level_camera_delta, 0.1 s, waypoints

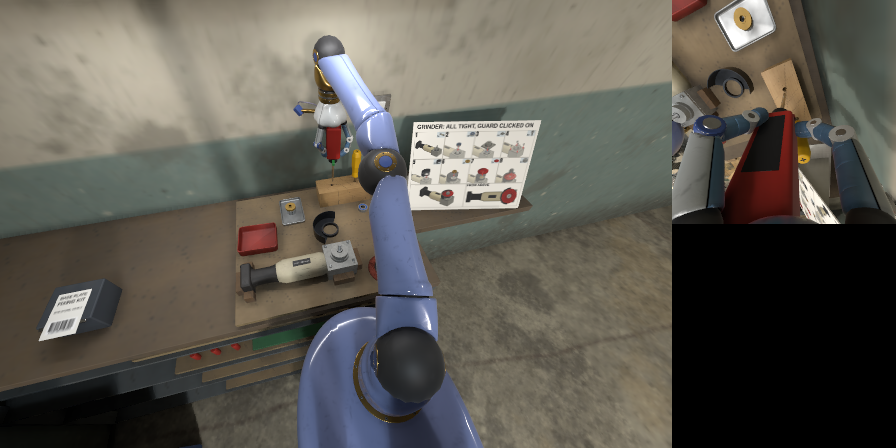R -16 464 665, 0 100 -4, 62 3 78, 40, tips 0 -29 145, 7 17 142, -36 7 145. Base. Head -14 52. Camera 696, 0 78 62, 100 0 0

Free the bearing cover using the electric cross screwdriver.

R500504500500501499485t501530485i475481476m544478473 B500500500 E499500
